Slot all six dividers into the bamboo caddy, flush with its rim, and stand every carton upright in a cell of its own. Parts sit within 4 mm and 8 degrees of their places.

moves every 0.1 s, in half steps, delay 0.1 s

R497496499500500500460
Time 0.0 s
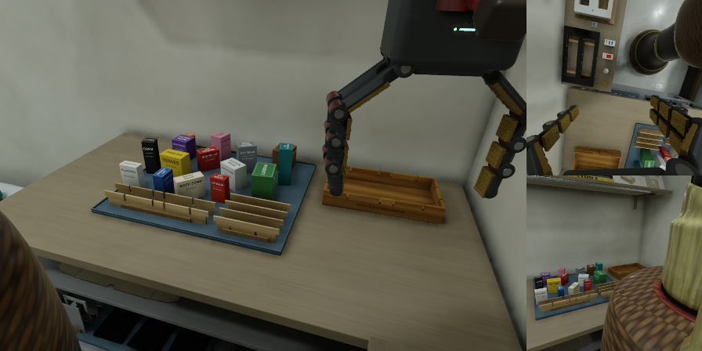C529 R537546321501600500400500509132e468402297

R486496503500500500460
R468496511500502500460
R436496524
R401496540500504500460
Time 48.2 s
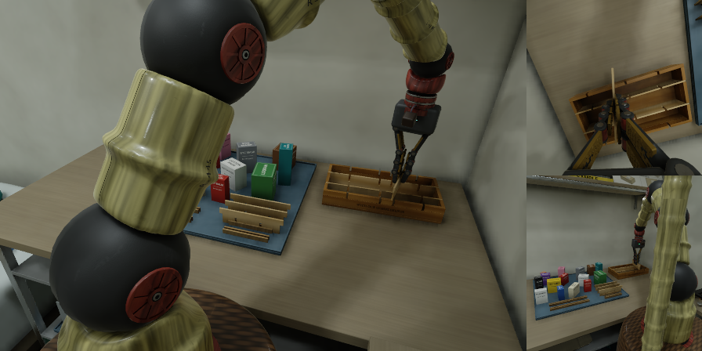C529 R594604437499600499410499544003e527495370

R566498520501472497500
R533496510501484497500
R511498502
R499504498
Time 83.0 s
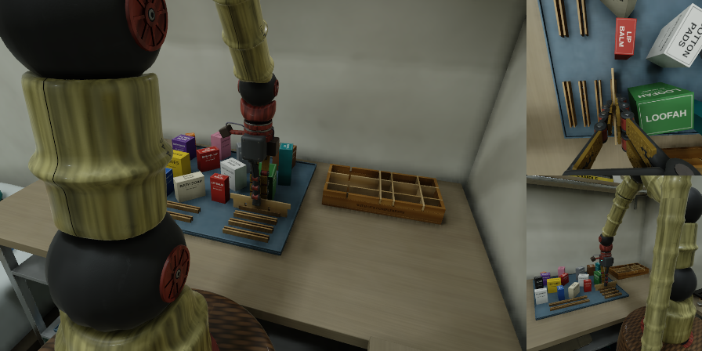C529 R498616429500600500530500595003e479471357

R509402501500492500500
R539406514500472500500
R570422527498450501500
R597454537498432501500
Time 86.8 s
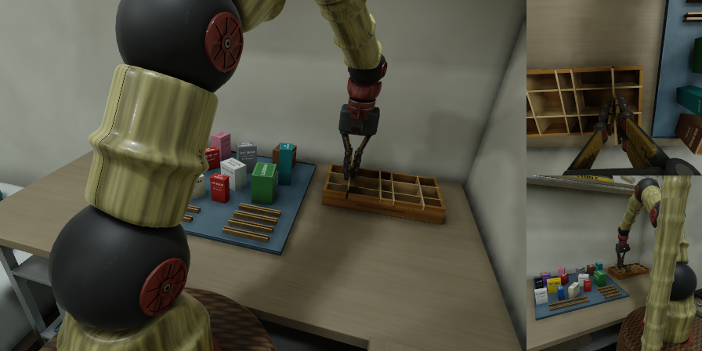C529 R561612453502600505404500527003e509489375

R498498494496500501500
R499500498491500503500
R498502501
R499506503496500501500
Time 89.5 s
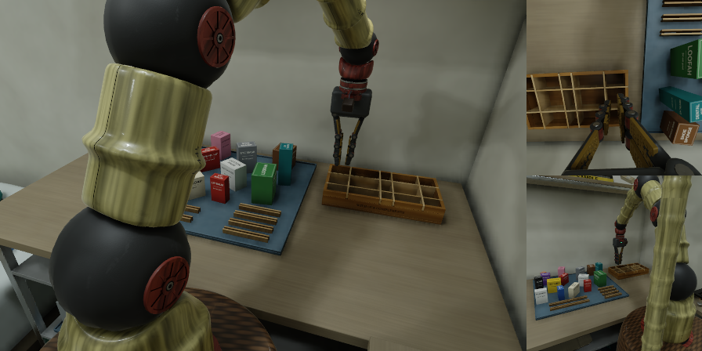C529 R548596453501600501404501528013e498478370

R359476495499502503500
R361496494
R361496494
R358498493501502502500
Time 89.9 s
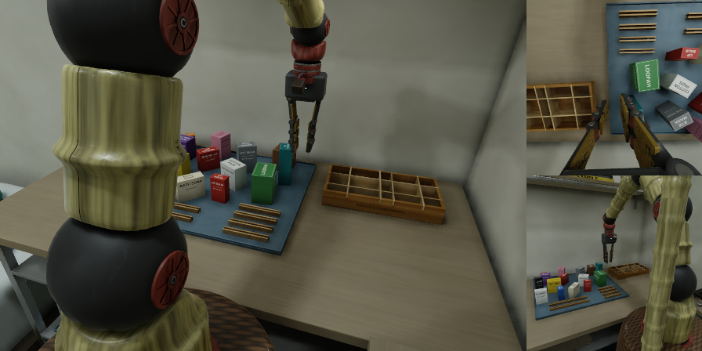C529 R519591452501600501404501528032e485472364

R356498493
R359498495
R359498495
R360500492499502503500
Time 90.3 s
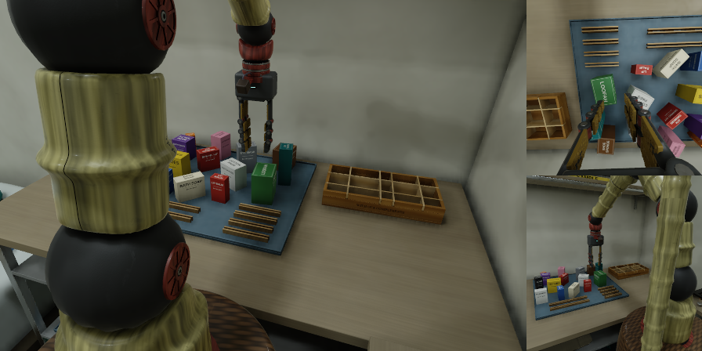C529 R486591451501600501404501529042e473469361

R361498494
R361498494
R361500494
R365508495501502502500
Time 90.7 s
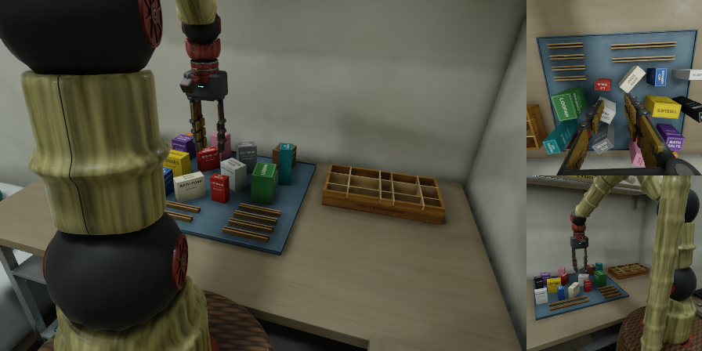C529 R460591450501600501405501530042e462468360

R376518495
R404536496
R435550496
R469544496
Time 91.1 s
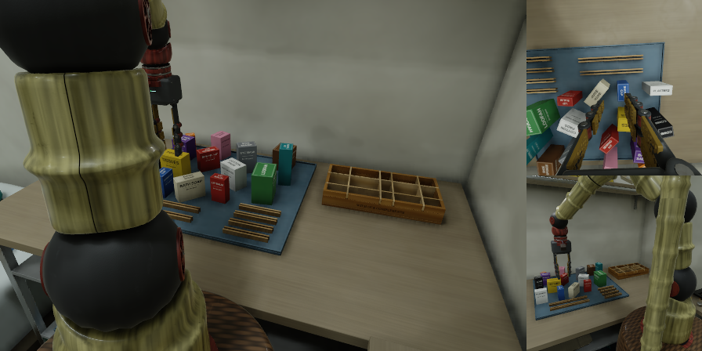C529 R435598450501600501405501531042e454471364

R491528497
hold
R501502497
hold
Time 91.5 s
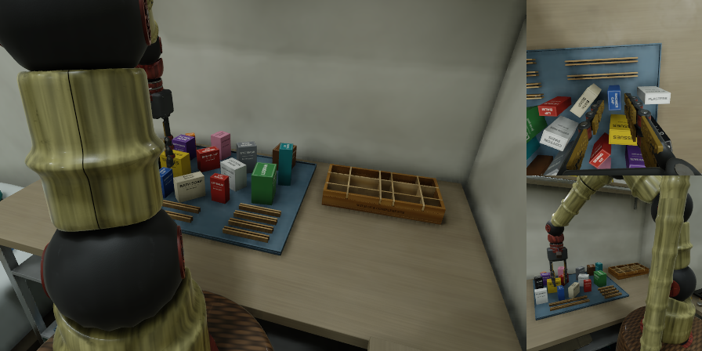C529 R434602449500600501405500531042e453473365

hold
hold
hold
R504496499
R506496498
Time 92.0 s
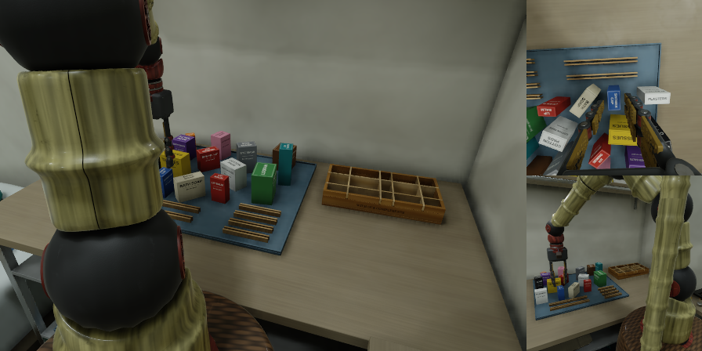C529 R434602450500600501405500531042e453473365

hold
hold
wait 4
R501506497
R501516497
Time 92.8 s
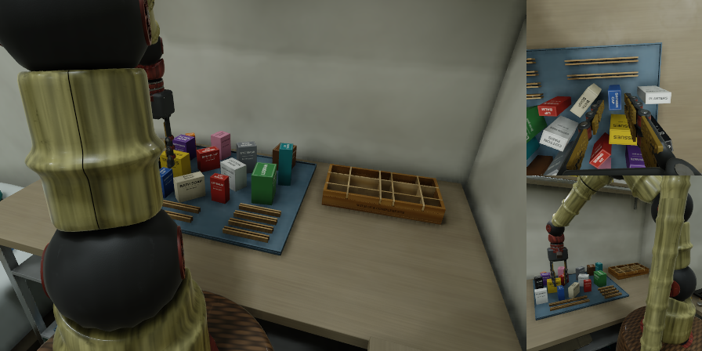C529 R434602450500600501405500531042e454473366

R501530497
R500536500
R500530500
R501518497
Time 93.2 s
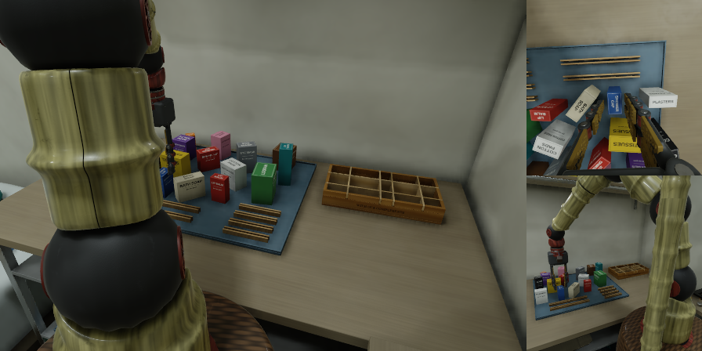C529 R434610450500600500405500531042e453476369

R503508497
hold
R501498497
R501498497500500500485
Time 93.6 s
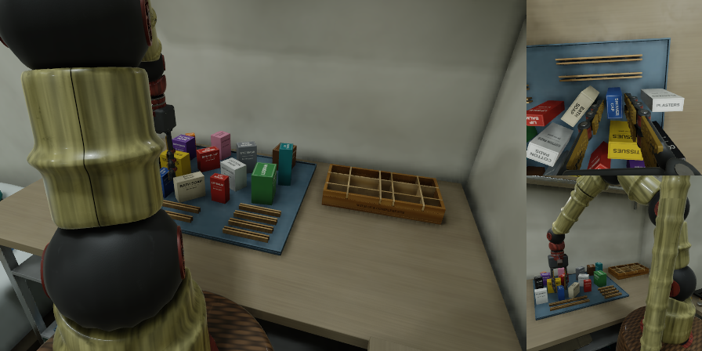C529 R434612450500600501405500531042e453476370

hold
hold
hold
hold
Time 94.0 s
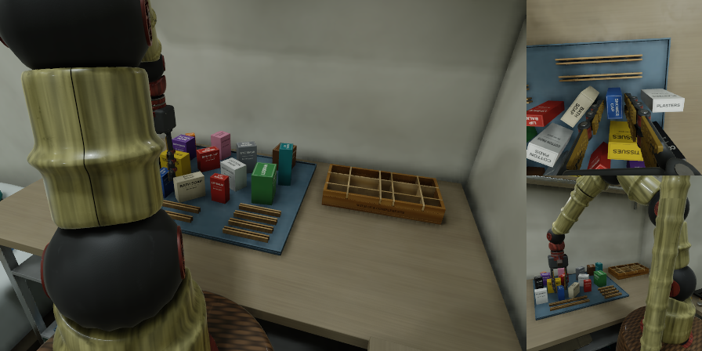C529 R434612450500600501405500531037e453477370

hold
hold
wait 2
R502496499500500500496
hold
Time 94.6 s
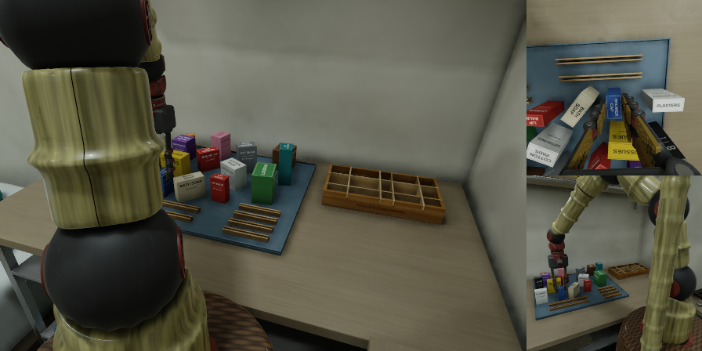C529 R434612450500600501405500531030e452477370

hold
R501496497
hold
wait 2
R501474497
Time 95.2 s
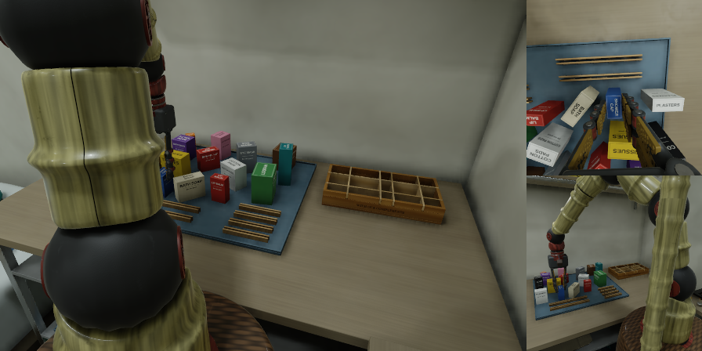C529 R434612450500600501405500531029e452477370

R501450497
R508420499501496502500
R524406496500492500500
R559406495500478500500
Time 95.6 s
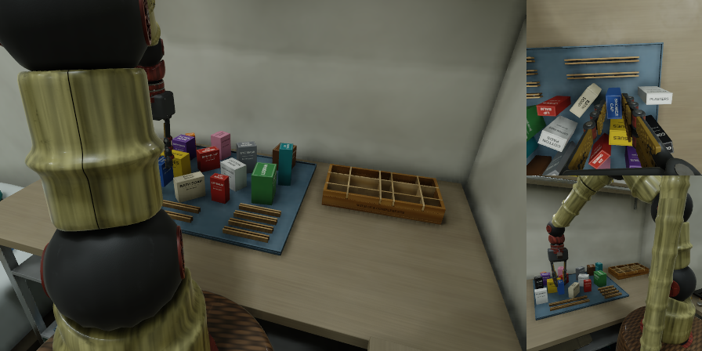C529 R436598450500600501404500528029e455471363

R595422493498464501500
R620452493498454501500
R630480492499450498500
R634496491499448498500
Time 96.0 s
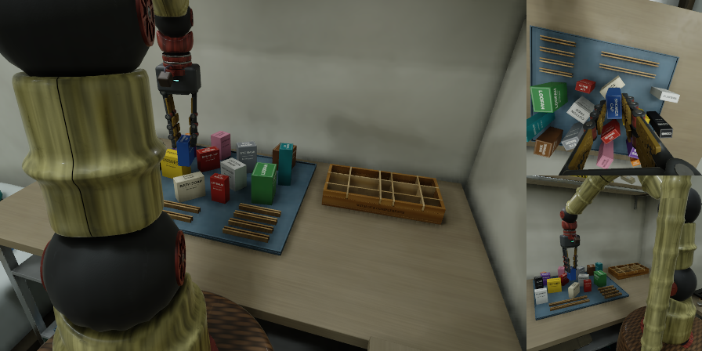C529 R462587448499600501400499493029e464466357

R634498491499446498500
R636498490501446497500
R636498490501448497500
R636498490501448497500
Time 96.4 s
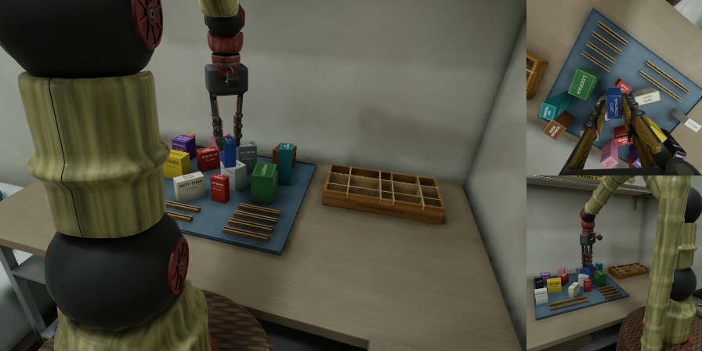C529 R486587447499600501408499461029e473466356

R634498491499446498500
R635500493499446498500
R637500492501448497500
R636500490501448497500
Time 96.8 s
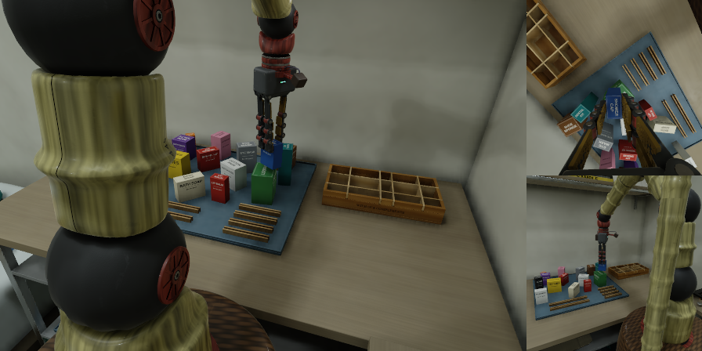C529 R514587446499600500429499429029e483468358

R634496491501446497500
R630498492501448496500
R624502492501452496500
R599516492499460498500
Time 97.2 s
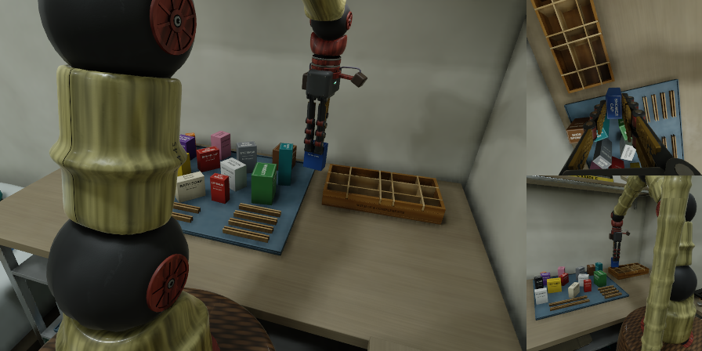C529 R544588444500600501463500407029e495472361

R572530495499470498500
R539546495501484497500
R514550497501494497500
R499540498
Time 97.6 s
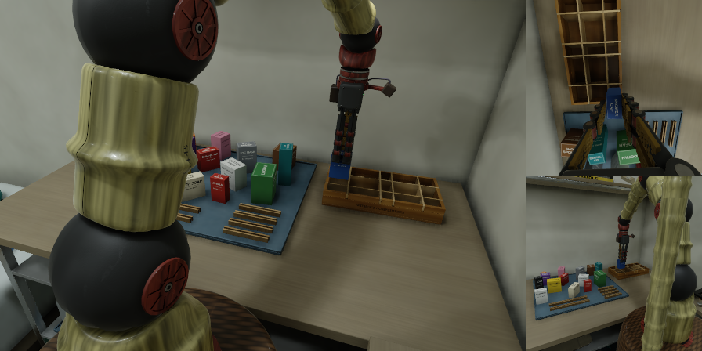C529 R551596443500600500473500404029e501477365

R497524499
hold
hold
R499496498
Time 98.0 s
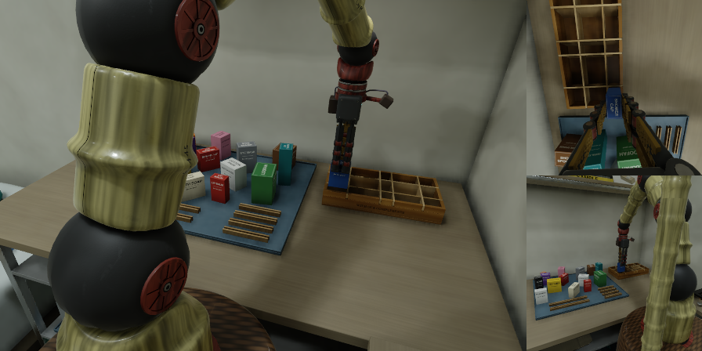C529 R551600443500600500473500404029e502478366

hold
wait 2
R496496499
R493496498
hold
